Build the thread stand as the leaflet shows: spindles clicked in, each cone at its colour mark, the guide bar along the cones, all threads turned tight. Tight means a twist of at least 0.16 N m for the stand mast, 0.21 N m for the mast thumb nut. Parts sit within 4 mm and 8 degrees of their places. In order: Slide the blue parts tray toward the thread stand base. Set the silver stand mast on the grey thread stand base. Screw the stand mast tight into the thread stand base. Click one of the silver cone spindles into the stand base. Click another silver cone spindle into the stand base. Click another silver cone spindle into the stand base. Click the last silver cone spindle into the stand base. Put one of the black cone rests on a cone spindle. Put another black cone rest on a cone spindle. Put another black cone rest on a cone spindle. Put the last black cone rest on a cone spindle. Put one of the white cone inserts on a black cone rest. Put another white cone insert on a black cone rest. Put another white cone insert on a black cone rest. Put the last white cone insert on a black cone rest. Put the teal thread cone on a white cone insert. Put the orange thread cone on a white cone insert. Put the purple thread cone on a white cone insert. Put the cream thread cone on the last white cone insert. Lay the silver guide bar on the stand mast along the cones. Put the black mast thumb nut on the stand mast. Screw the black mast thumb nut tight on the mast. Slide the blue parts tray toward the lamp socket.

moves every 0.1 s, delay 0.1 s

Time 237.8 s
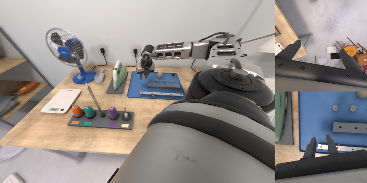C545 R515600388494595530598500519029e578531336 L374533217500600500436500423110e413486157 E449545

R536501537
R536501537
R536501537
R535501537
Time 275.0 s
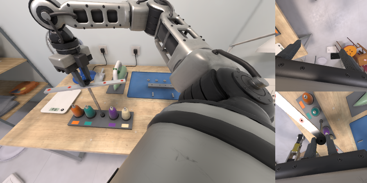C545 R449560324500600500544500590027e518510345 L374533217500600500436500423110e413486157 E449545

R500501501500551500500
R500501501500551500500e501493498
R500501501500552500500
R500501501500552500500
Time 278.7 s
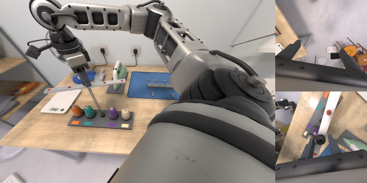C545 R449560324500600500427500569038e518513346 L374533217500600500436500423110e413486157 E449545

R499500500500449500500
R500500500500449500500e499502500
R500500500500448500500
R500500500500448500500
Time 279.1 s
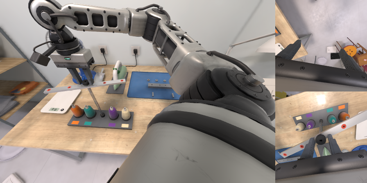C545 R449560324500600500400500497038e517515346 L374533217500600500436500423110e413486157 E449545

R500500500500448500500
R500501500500448500500
R500500500500460500500
R500500500500481500500
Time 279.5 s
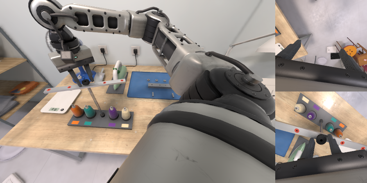C545 R449560324500600500432500427038e517517346 L374533217500600500436500423110e413486157 E449545

hold
hold
R500500500500500500462
hold
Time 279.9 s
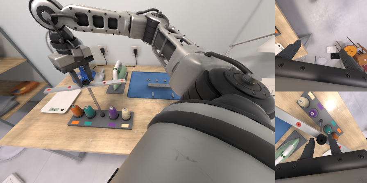C545 R449560324500600500445500416038e517518346 L374533217500600500436500423110e413486157 E449545

hold
hold
hold
hold
R500500501500522500500e500494499
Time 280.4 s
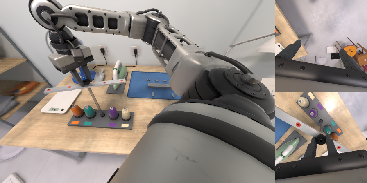C545 R449560324500600500446500416026e517518346 L374533217500600500436500423110e413486157 E449545

R500500501500544500500
R501500500500552500500
R500500500500552500500
R500500500500552500500
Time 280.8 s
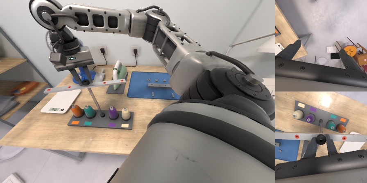C545 R449560324500600500407500464026e517516346 L374533217500600500436500423110e413486157 E449545

R500500500500552500500e501494499
R500500500500552500500
R500500500500552500500
R500500500500552500500
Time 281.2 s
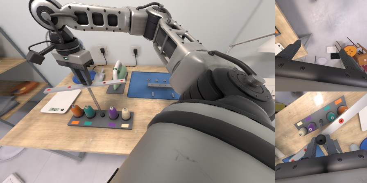C545 R449560324500600500409500541026e517514346 L374533217500600500436500423110e413486157 E449545

R500500500500552500500
R499500501500552500500e502493499
R499500501500552500500
R499500501500552500500
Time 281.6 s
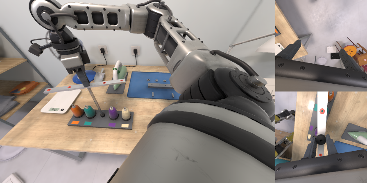C545 R449560324500600500465500594026e518512346 L374533217500600500436500423110e413486157 E449545

R499500501500552500500
R499500501500552500500
R499500501500552500500e501492498
R499500501500552500500
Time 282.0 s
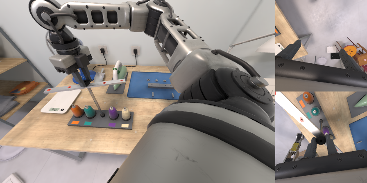C545 R449560324500600500542500591026e518510345 L374533217500600500436500423110e413486157 E449545

R499500502500552500500
R499500502500552500500
R499500502501552500500
R499500502501553500500e501492498
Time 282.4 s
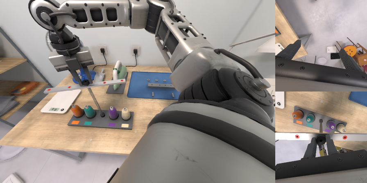C545 R449560324500600500594500535026e518508345 L374533217500600500436500423110e413486157 E449545

R500500502500553500500
R500500502501552500500
R500500502501552500500
R500500502500552500500e501492497
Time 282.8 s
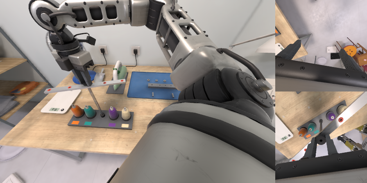C545 R449561324500600500590500457026e519505344 L374533217500600500436500423110e413486157 E449545

R500500502500548500500
R500500502501530500500
R501500502501511500500
hold
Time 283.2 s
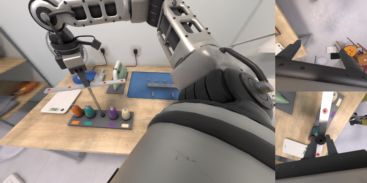C545 R449560324500600500554500416026e519502343 L374533217500600500436500423110e413486157 E449545

hold
R500500502500499500511
hold
R501500500500496500500
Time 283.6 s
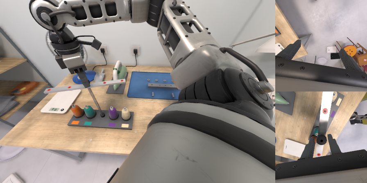C545 R449560324500600499553500415037e519502343 L374533217500600500436500423110e413486157 E449545

R501500499501478500500
R500500500501458500500
R500500501500450499500
R500500500500449499500
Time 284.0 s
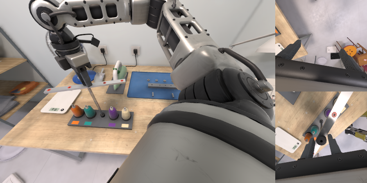C545 R449560324500600500584500445037e519504343 L374533217500600500436500423110e413486157 E449545

R500500500500448500500e500503501
R500500500500448501500
R500500500500448500500
R500501500500448500500
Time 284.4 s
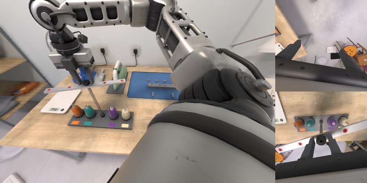C545 R449560324500600500598500520037e519506344 L374533217500600500436500423110e413486157 E449545

R499500500500448500500
R500500500500448500500
R500500500500448500500
R500500500500448500500e500503501
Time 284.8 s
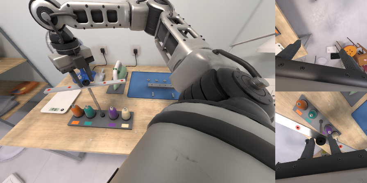C545 R449560324500600500554500584037e518509345 L374533217500600500436500423110e413486157 E449545

R500500500500448500500
R500500499500448500500
R500500500500449500500
R500500500500449500500
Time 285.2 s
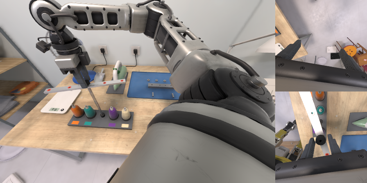C545 R449560324500600500478500598037e518512345 L374533217500600500436500423110e413486157 E449545

R500500500500448500500e498503500
R500500500500448500500
R500500500500448500500
R500500500500448500500
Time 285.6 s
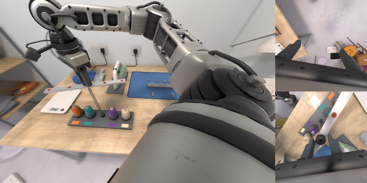C545 R449560324500600500415500553037e518513346 L374533217500600500436500423110e413486157 E449545

R500500500500448500500e499502500
R500500500500448500500
R500500500500448500500
R500500500500448500500
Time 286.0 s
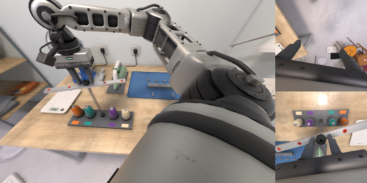C545 R449560324500600500403500477037e517515346 L374533217500600500436500423110e413486157 E449545

R500500500500448500500
R500500500500452500500e499501500
R500501500500470499500
hold
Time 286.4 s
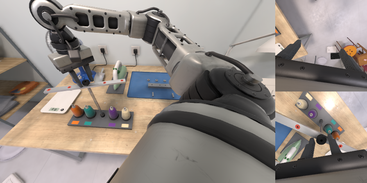C545 R449560324500600500442500418037e517517346 L374533217500600500436500423110e413486157 E449545

R500500500
R500500500500500500463
hold
hold
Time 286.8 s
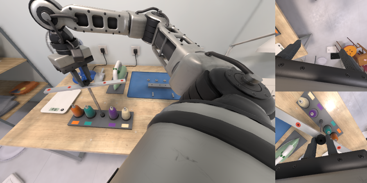C545 R449560324500600500446500416026e517517346 L374533217500600500436500423110e413486157 E449545

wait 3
R501500501500522500500
R501500501500544500500
R500500500500552500500
R500500500500553500500
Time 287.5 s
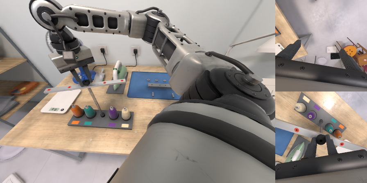C545 R449560324500600500422500438026e517517346 L374533217500600500436500423110e413486157 E449545

R500500500500552500500e501493499
R500500500501552500500
R500500500501552500500
R500500500500552500500
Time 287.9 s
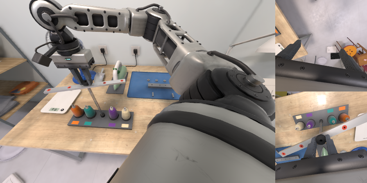C545 R449560324500600500401500513026e517515346 L374533217500600500436500423110e413486157 E449545

R500500501500552500500
R500500500500552500500e502493499
R499500500500552500500
R499500501500552500500
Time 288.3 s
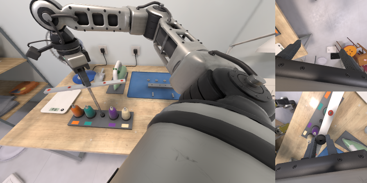C545 R449561324500600500439500579026e518513346 L374533217500600500436500423110e413486157 E449545

R499500501500552500500
R499500501500552500500
R499500501500552500500
R499500501500552500500e500493498
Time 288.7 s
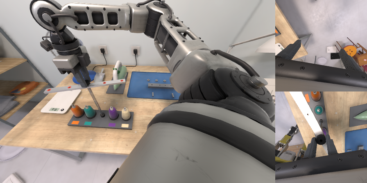C545 R449561324500600500514500599026e518511345 L374533217500600500436500423110e413486157 E449545

R499500501500552500500
R499500502500552500500
R499500502500552500500
R499500502500552500500e500491497
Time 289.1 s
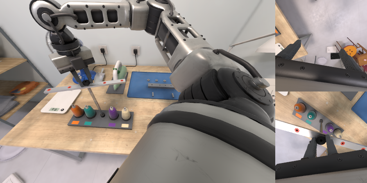C545 R449561324500600500580500560026e518509345 L374533217500600500436500423110e413486157 E449545

R499500502500552500500
R500500502500552500500
R500500502500552500500
R500500502500552499500
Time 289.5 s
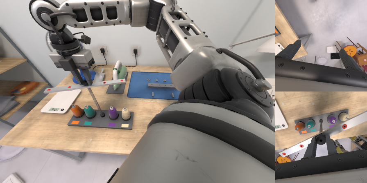C545 R449560324500600500599500486026e519506344 L374533217500600500436500423110e413486157 E449545

R500500502500552499500
R500500502500549499500
R501500502500531499500e500493497
hold
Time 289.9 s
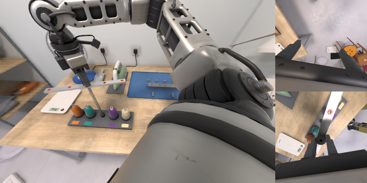C545 R449561324500600500561500421026e519503343 L374533217500600500436500423110e413486157 E449545

hold
hold
R501500502500500500512
hold
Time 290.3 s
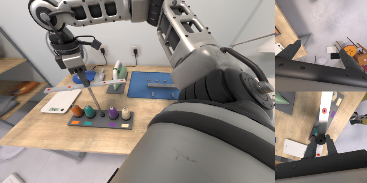C545 R449560324500600500553500415026e519502343 L374533217500600500436500423110e413486157 E449545

hold
hold
R500500499500488499500
R500500499500467499500
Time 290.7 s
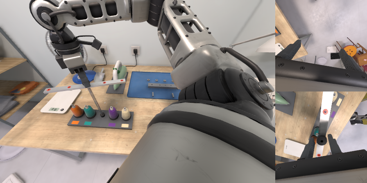C545 R449560324500600500555500416038e519502343 L374533217500600500436500423110e413486157 E449545

R500500500500453500500
R500500501500448500500
R500500500500448500500
R500500500500448500500
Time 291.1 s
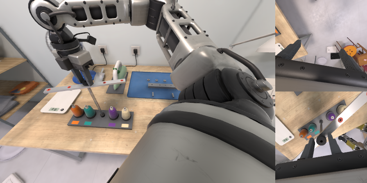C545 R449560324501600500596500472038e519505343 L374533217500600500436500423110e413486157 E449545

R500500500500448500500e500505502
R500500500500448500500
R500500500500448500500
R500501500500448500500
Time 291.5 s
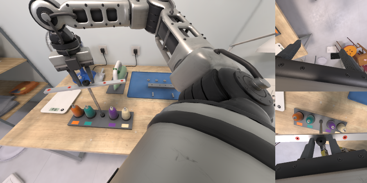C545 R449560324500600500587500548038e518508344 L374533217500600500436500423110e413486157 E449545

R500500500500448500500e500503501
R500500500500448500500
R500500500500449500500
R500500500500449500500
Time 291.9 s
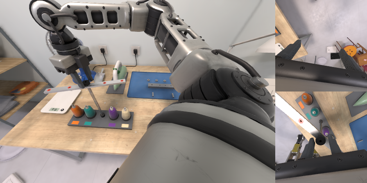C545 R449561324500600500527500596038e518510345 L374533217500600500436500423110e413486157 E449545

R500500500500448500500
R500500500500448500500e498503500
R500500500500448500500
R500500500500448500500
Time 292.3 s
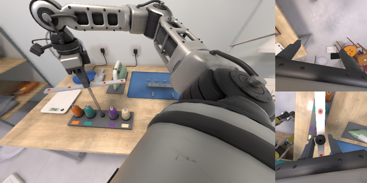C545 R449560324500600500451500587038e518512346 L374533217500600500436500423110e413486157 E449545

R500500500500448500500
R500500500500448500500
R500500500500448499500e499501500
R500500500500448499500
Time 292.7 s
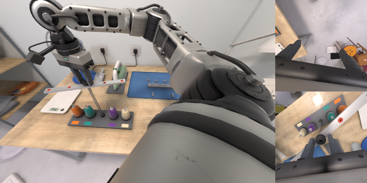C545 R449561324500600500403500526038e518515346 L374533217500600500436500423110e413486157 E449545

R499500500500448500500
R500501500500448500500
R500500500500449500500
R500500500500449500500
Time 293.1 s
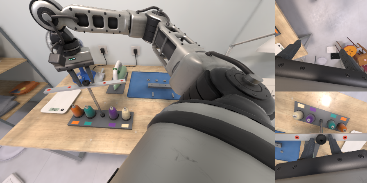C545 R449561324500600500414500449038e517516346 L374533217500600500436500423110e413486157 E449545

R500500500500460500500
R500500500500481499500
R500500500500495500500e499496499
hold
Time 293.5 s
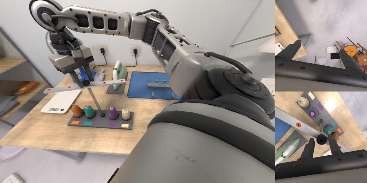C545 R449561324500600500445500416038e517518346 L374533217500600500436500423110e413486157 E449545

R500500500500500500462
R500500500
hold
hold
hold
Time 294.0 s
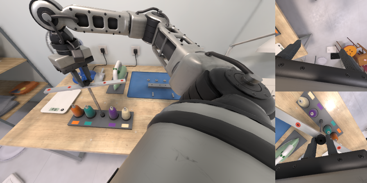C545 R449560324500600500446500416026e517517346 L374533217500600500436500423110e413486157 E449545

hold
R501500501500522500500
R501500501500544500500
R500500500500552500500
R500500500500553500500
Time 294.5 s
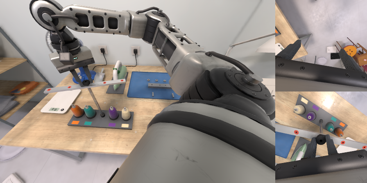C545 R449561324500600500416500446026e517517346 L374533217500600500436500423110e413486157 E449545

R500500500500552500500e501494499
R500500500500552500500
R500500500500552500500
R500500500500552500500
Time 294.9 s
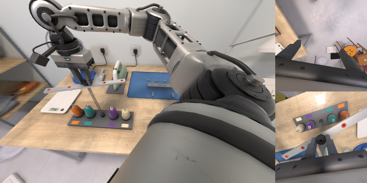C545 R449560324500600500402500522026e517515346 L374533217500600500436500423110e413486157 E449545

R500500500500552500500
R500500500500552500500e501493499
R499500500500552500500
R499500501500552500500
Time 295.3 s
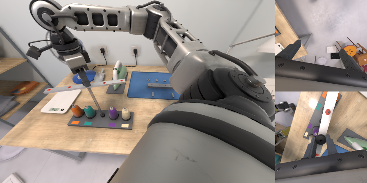C545 R449561324500600500447500585026e518513346 L374533217500600500436500423110e413486157 E449545

R499500501500552500500
R499500501500552500500
R499500501500552500500e501492498
R499500501500552500500
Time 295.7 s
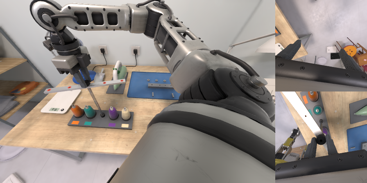C545 R449561324500600500523500597026e518512346 L374533217500600500436500423110e413486157 E449545

R499500501501552500500
R499500502501552500500
R499500502500552500500
R499500502501552500500
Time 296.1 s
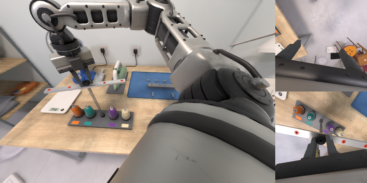C545 R449561324500600499585500552026e518509345 L374533217500600500436500423110e413486157 E449545

R499500502501552500500e501490497
R500500502501552500500
R500500502500552500500
R500500502500552500500
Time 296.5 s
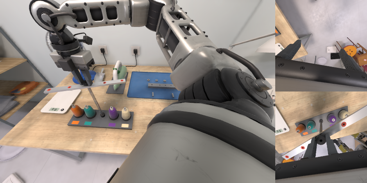C545 R449561324500600500597500476026e519506344 L374533217500600500436500423110e413486157 E449545

R500500502501552500500
R500500502500549499500
R500500502500531499500
hold
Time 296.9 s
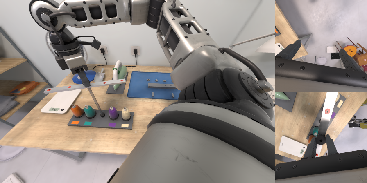C545 R449561324500600500556500417026e519504343 L374533217500600500436500423110e413486157 E449545

hold
hold
R501500502500500500511
hold
hold
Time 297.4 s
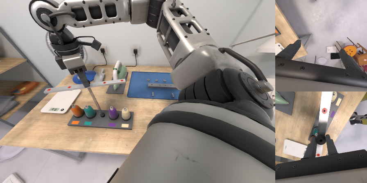C545 R449561324500600500553500415031e519503343 L374533217500600500436500423110e413486157 E449545

hold
R500500499500488500500
R500500500500467500500e499501500
R500500500500453500500
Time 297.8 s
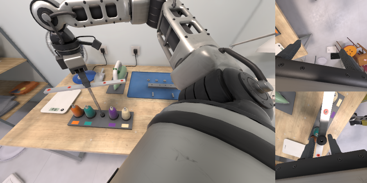C545 R449561324500600500559500419037e519504343 L374533217500600500436500423110e413486157 E449545

R500500500500448500500
R500500500500448500500
R500500500500448500500
R500500500500448500500
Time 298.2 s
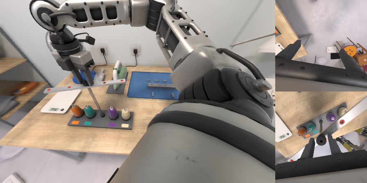C545 R449561324500600500598500481037e519506344 L374533217500600500436500423110e413486157 E449545

R500500500500448500500
R500500500500448500500e500503501
R500500500500448500500
R500500500500448500500
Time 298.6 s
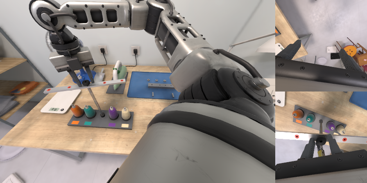C545 R449561324501600500582500557037e518509345 L374533217500600500436500423110e413486157 E449545

R500501500500448500500
R500500500500449501500
R500500500500449500500e500503501
R500500500500448500500
